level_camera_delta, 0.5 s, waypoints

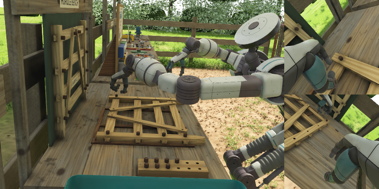R 267 429 1970, 1 100 0, -98 1 -19, 52, tips 21 22 153, 30 94 155, 5 94 155. L -125 508 1695, -3 100 1, 85 3 -53, 11, tips 24 -36 133, 26 -81 135, 9 -54 92. Base. Camera 588, 1 29 96, 100 -5 0

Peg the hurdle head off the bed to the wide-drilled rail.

R500500500500500500499t500500500i500500500m500500500 L574502308500500499499t500500500i500500500m500500500 B500500500
